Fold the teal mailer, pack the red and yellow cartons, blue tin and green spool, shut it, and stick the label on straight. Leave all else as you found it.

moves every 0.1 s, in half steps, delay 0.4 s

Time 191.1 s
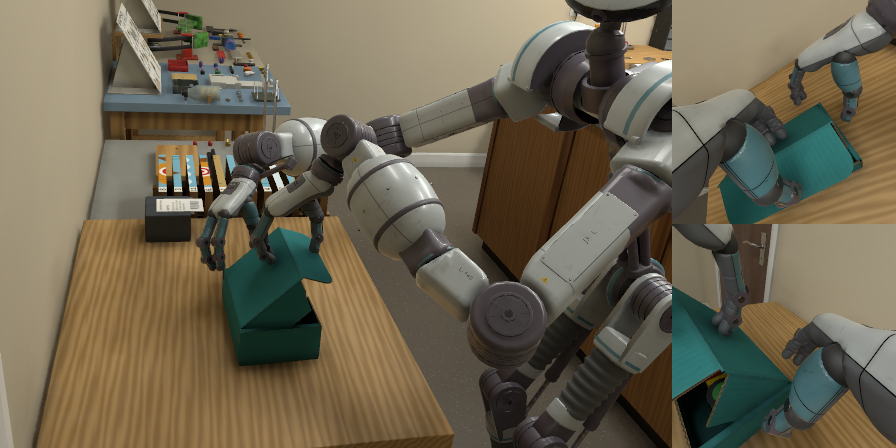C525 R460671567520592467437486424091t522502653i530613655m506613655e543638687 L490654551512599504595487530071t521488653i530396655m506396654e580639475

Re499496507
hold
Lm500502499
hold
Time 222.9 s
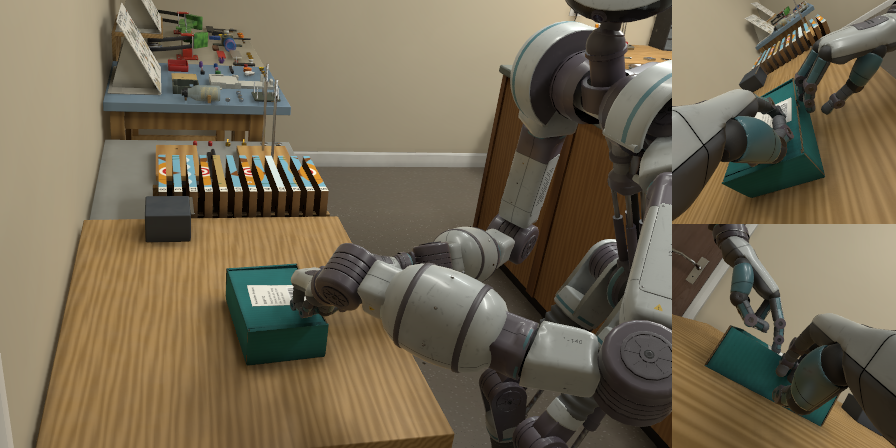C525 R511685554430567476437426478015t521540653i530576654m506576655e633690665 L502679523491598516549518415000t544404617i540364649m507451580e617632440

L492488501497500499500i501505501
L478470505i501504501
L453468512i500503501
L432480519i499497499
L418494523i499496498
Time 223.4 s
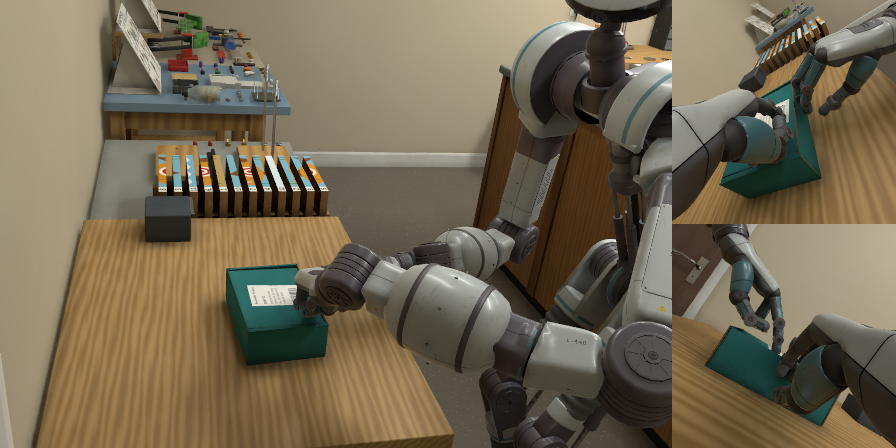C525 R511685554430567476437426478015t521540653i530576654m506576655e633690665 L503679523491598516549519415000t544404617i540364650m507451580e619632440

L414498523e422498545
L423504519i500498499
L441512515498502501500
L466522508
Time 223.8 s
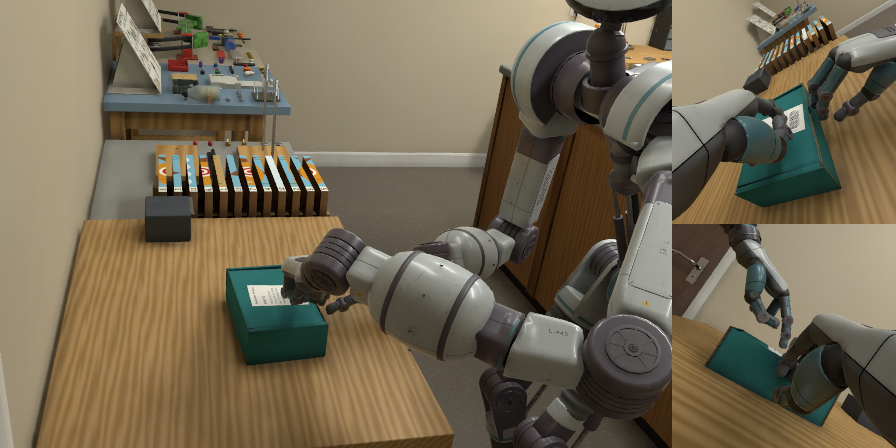C525 R511684554430567476437426478015t521540653i530576654m506576655e633690665 L497674525491598516549518414000t544404617i541368651m507451580e610631444

L488524503
L499518498
hold
hold
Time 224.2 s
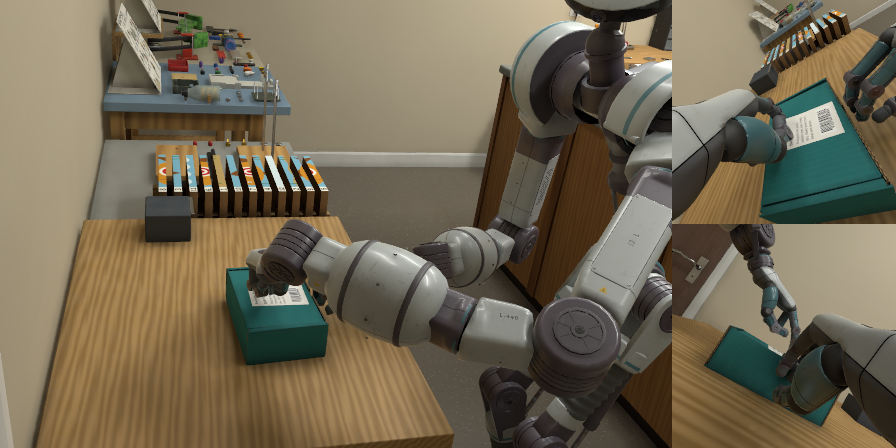C525 R511685554430567476437426478015t521540653i530576654m506576655e633690665 L480675529492599515548517414000t544404617i540364649m507451580e596632453

hold
hold
L500504500i499501501
L500506500i499502501
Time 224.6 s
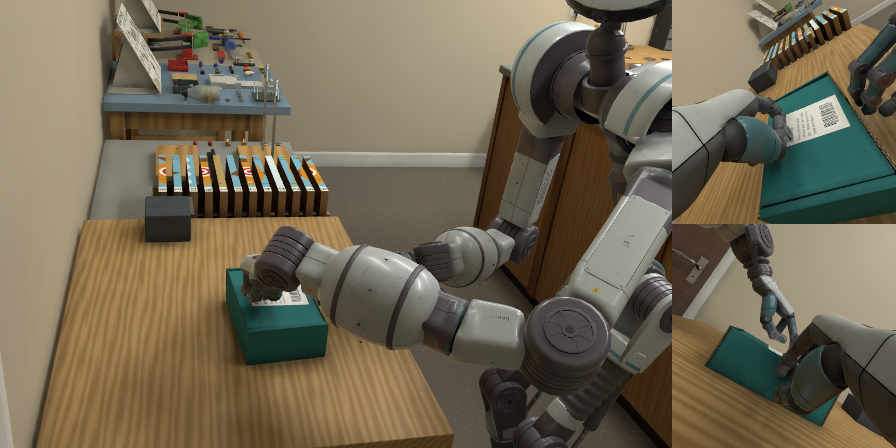C525 R511685554430567476437426478015t521540653i530576654m506576655e633690665 L477678530492599515548517414000t544404617i540363649m507451580e595633454

hold
L498506501i500502501
L498508501i500502501
L501508502i500503502
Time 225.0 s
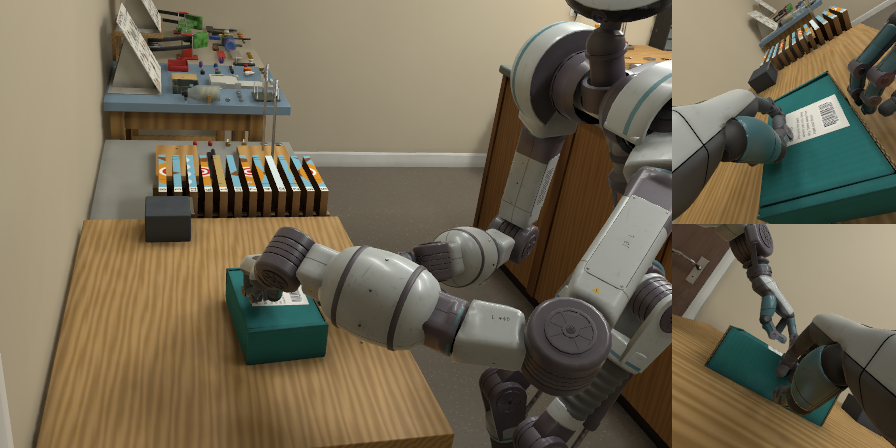C525 R511685554430567476437426478015t521540653i530576654m506576655e633690665 L478678530491598515548517414000t544404617i540363649m507451580e595633454

L510508502
L518508505i499503501
L527508508
L533508510
L535506511i501505502
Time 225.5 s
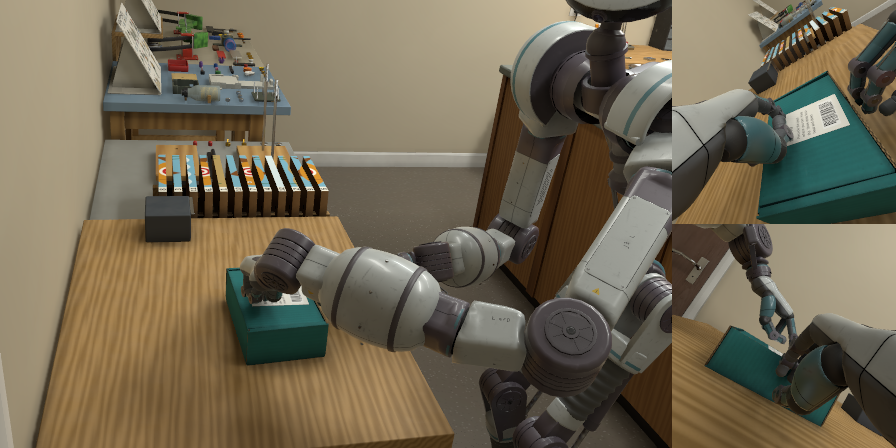C525 R511685554430567476437426478015t521540653i530576654m506576655e633690665 L478679530491598516547518414000t544404617i540363649m507451580e595634455

L533506511i502505502
L533508510i502506502
L533508510
L534508509i502506502
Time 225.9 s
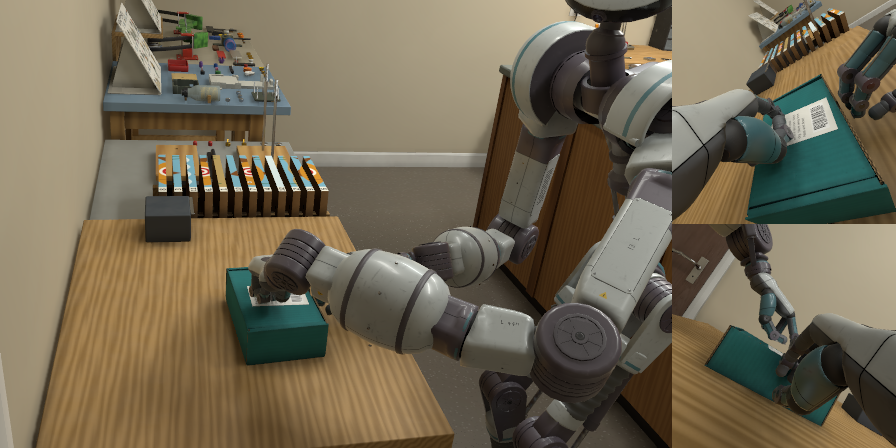C525 R511685554430567476437426478015t521540653i530576654m506576655e633690665 L482679531491598516548518414000t544404617i539362649m507451580e599634452

L534508509
L534508509i502506502
L534508509
L534508509
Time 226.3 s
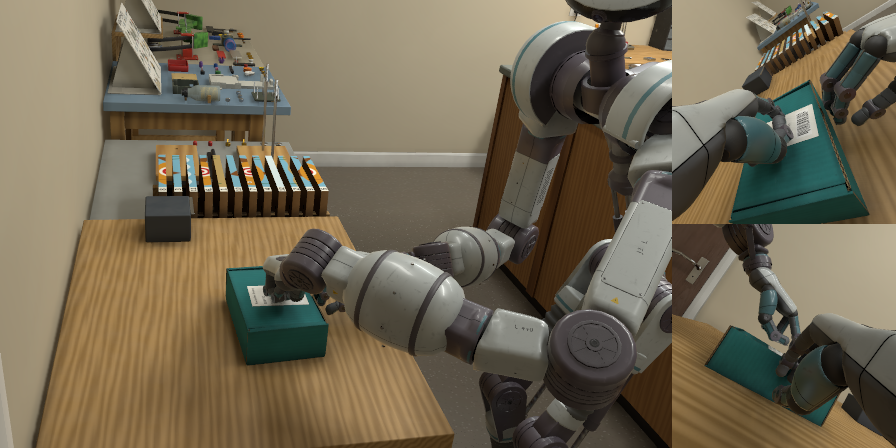C525 R511685554430567476437426478015t521540653i530576654m506576655e633690665 L488679533491598516548518414000t544404617i539362649m507451580e604635450

L533508510i501506502
L523508507
hold
hold
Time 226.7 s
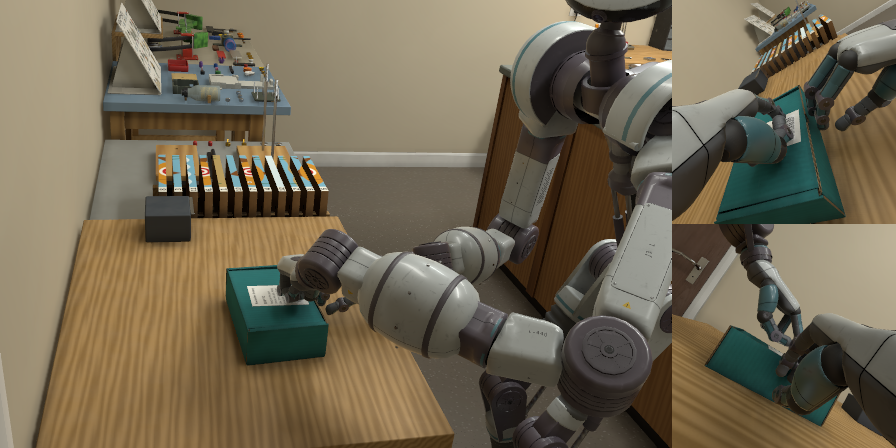C525 R511685554430567476437426478015t521540653i530576654m506576655e633690665 L495679535491598516548519414000t544404617i541363649m507451580e608636447

Li500506502
R503500501t500498500i500501500m500501500 L500502500
R512496508t500495500i500505500m500505500 L500480500497500499500
R519488518501498497500t500492500i500508500m500508500 L501458497
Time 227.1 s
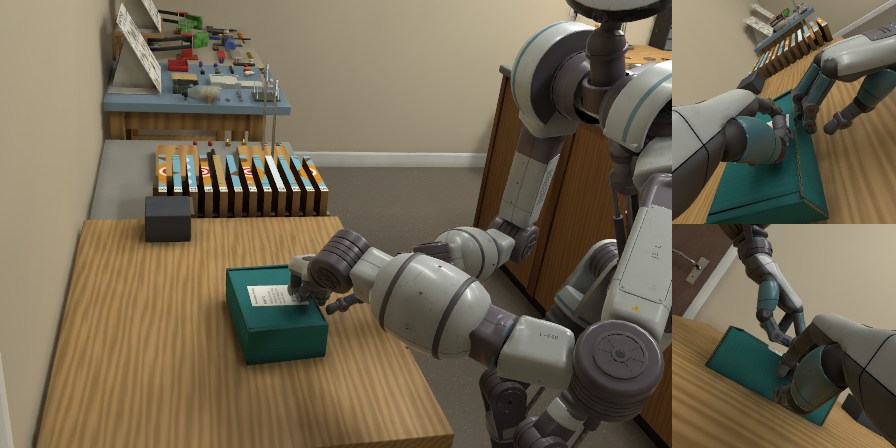C525 R511685554430567476437426478015t521540653i530576654m506576655e633690665 L499680536491598516548519414000t544404617i541364649m507451580e611636446

R505474537505496491500t500490500i500510500m500510500 L507442486498496501500i500501501
R486462557508492483500t500489500i500511500m500511500e424474586 L514446472500492500500i500496499
R470454570510490478500t500489500i500511500m500511500e391458605 L523458448499486498500i500495498
R463452575512488477500t500489500i500511500m500511500e381444612 L530466425499482498500
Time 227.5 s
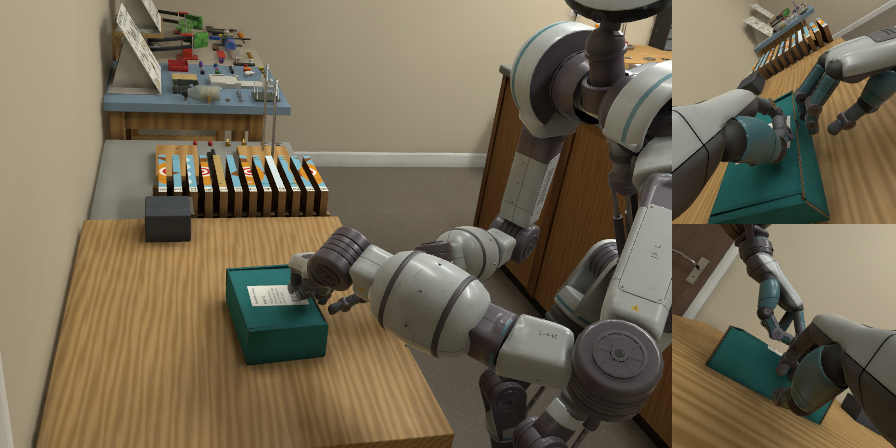C525 R512685555430567476437426478019t521538653i530578654m506578655e634690665 L499678536491598516548518414000t544404617i541367650m507451580e611635446

R460448577512488477500t500489500i500511500m500510500e381432607 L536470414499480498500
R461448576511488475500t500491500i500508500m500508500e388424602 L540474412499480498500
R461446576511488475500i500505500e394412597 L540470412500480500500
R460450577511488475500e403404593 L540470412500478500500
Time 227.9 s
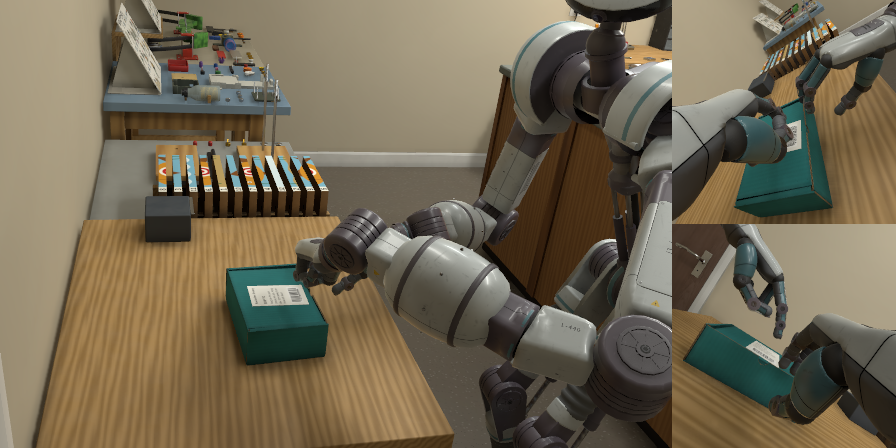C525 R510676567440576476430435471049t521524653i530593654m506593655e622685681 L503666528490598514555518418000t544404617i541365650m507451580e615630441

R460450577511488475500e414396588 L538470413499478498500
R463454571509490476500e428398575 L534474419499480498500
R476468544506494484500 L523482448
R492490517 L509496481
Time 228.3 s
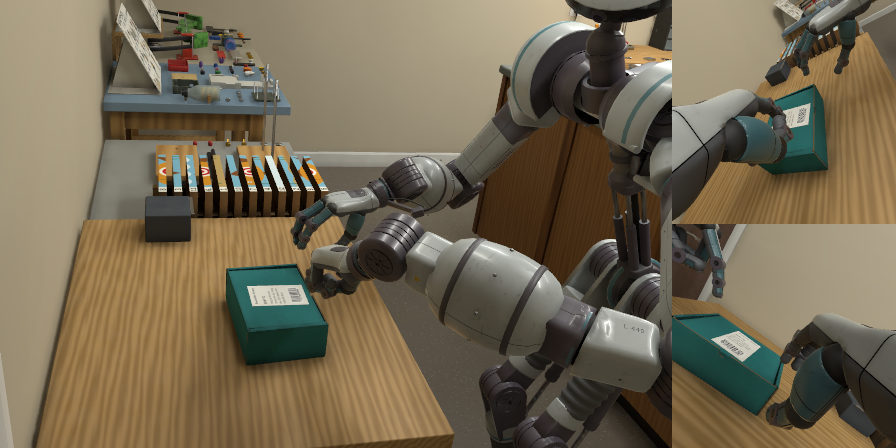C525 R502666583455586478424450460068t521514653i530603654m506602655e599669702 L511660509488598513566518427000t544404617i541364649m507451580e631622431

hold
hold
R499500498
hold
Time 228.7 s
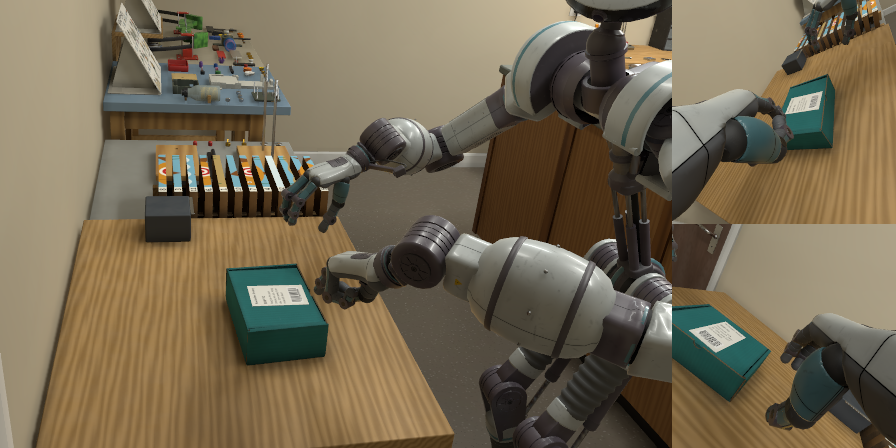C525 R497658595468593481420463452069t521513653i530603654m506603655e584650718 L517656496487599511574517435000t544404617i541364649m507451580e645612424

L502500499
R501500497
hold
L500500500
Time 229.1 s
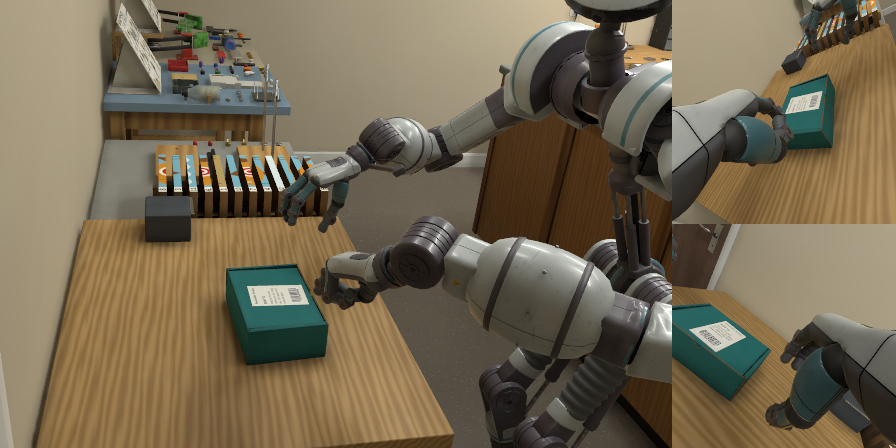C525 R496658595468593481420463453069t521513653i530603654m506603655e584650718 L517656496487599511574517435000t544404617i541364649m507451580e644612424

hold
hold
hold
hold
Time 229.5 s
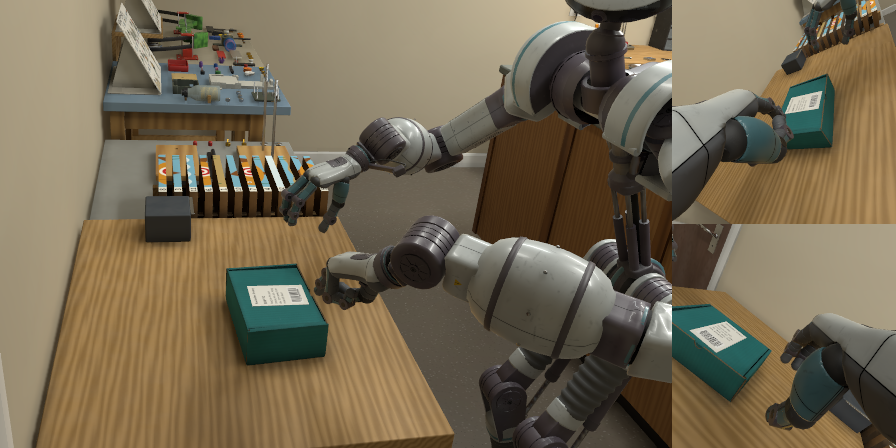C525 R497658595468593481420463453069t521513653i530603654m506603655e584650717 L517656495487599511574517435000t544404617i541364649m507451580e645612424

hold
hold
hold
hold
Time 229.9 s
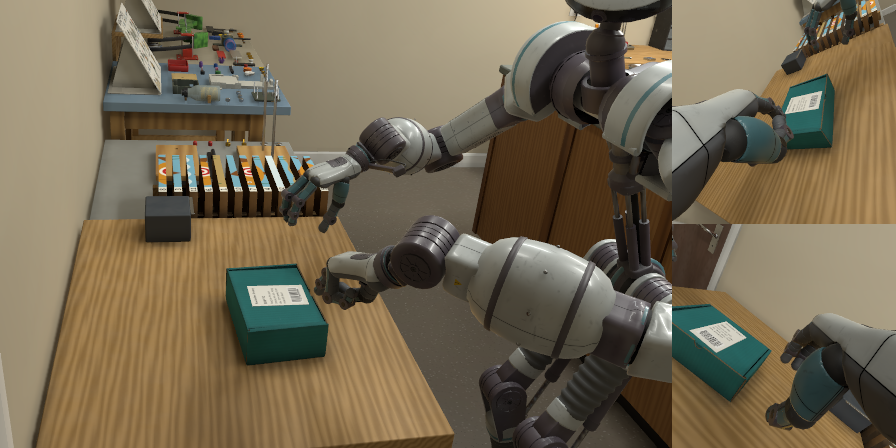C525 R497658595468593481420463453069t521513653i530603654m506603655e584650717 L517656495487599511574517435000t544404617i541364649m507451580e645612424

hold
hold
hold
hold
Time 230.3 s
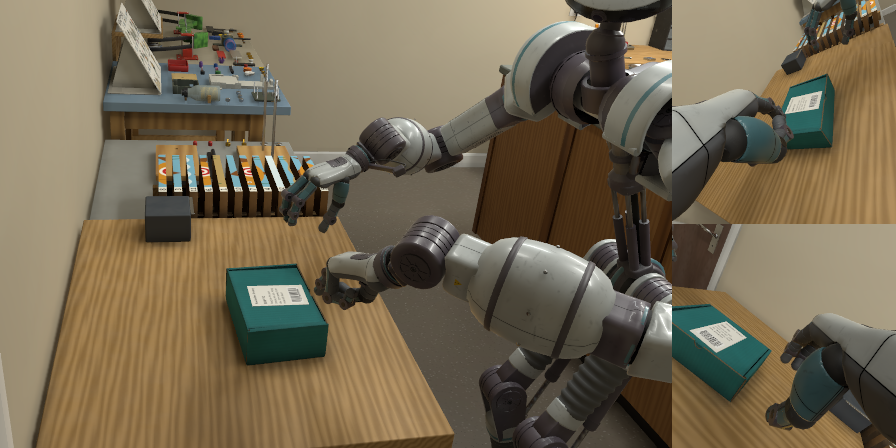C525 R497658595468593481420463453069t521513653i530603654m506603655e584650717 L517656495487599511574517435000t544404617i541364649m507451580e645612424

done
